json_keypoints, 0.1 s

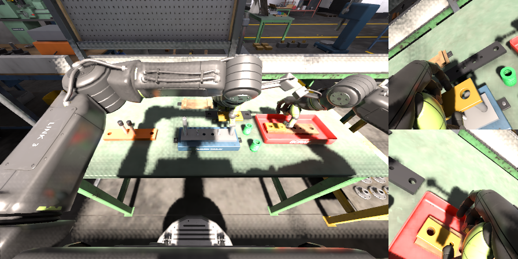R 493 -359 66, -1 10 -100, 100 -2 -1, 31, tips 16 15 107, 16 79 108, 6 44 74, -10 40 66, -22 39 59. L 433 -122 131, 1 -11 -99, -100 -2 -1, 22, tips 17 -21 107, 18 -71 108, 6 -45 63, -10 -42 56, -22 -42 51. Base. Head 0 48. Camera 101 -3 438, 67 0 -74, 0 -100 0
{"right": {"points": [493.8, -370.4, 185.0, 467.1, -358.4, 65.8, 518.4, -359.2, 65.3], "thumb": [16.2, 15.1, 107.2], "index": [15.7, 78.9, 107.8], "middle": [6.3, 43.7, 73.9], "ring": [-9.8, 40.5, 65.6], "little": [-21.5, 39.3, 59.3]}, "left": {"points": [431.7, -109.4, 250.3, 412.2, -122.6, 130.7, 454.1, -121.8, 131.2], "thumb": [16.8, -21.1, 106.9], "index": [17.7, -71.2, 108.1], "middle": [6.1, -44.8, 62.9], "ring": [-10.1, -42.0, 56.3], "little": [-22.0, -41.7, 51.1]}, "base": [0.0, 0.0, 0.000], "head": [0.002, 0.836]}

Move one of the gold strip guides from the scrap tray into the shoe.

{"right": {"points": [493.8, -370.3, 185.0, 467.0, -358.3, 65.8, 518.5, -359.1, 65.3], "thumb": [15.8, 14.9, 107.6], "index": [15.7, 79.1, 107.8], "middle": [6.3, 43.7, 74.0], "ring": [-9.8, 40.6, 65.2], "little": [-21.4, 39.6, 59.2]}, "left": {"points": [431.6, -109.5, 246.1, 419.6, -122.6, 126.6, 446.5, -122.1, 126.9], "thumb": [17.4, -29.6, 104.3], "index": [18.8, -62.2, 105.0], "middle": [6.1, -44.4, 63.0], "ring": [-10.5, -41.5, 56.7], "little": [-21.4, -41.3, 51.1]}, "base": [-0.1, 0.2, 0.000], "head": [0.001, 0.834]}
